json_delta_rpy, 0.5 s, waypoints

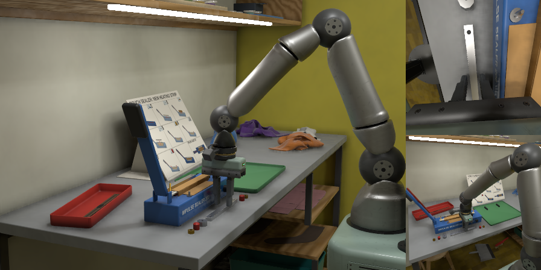R 432 136 28, 0 0 -100, 100 1 0, 24. Camera -116 1472 452, 41 -90 -17, -91 -42 1

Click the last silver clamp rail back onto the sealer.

{"arm": {"position": {"x": -0.5, "y": 0.0, "z": -13.9}, "rotation": {"roll": 0.0, "pitch": -0.1, "yaw": 0.0}}}
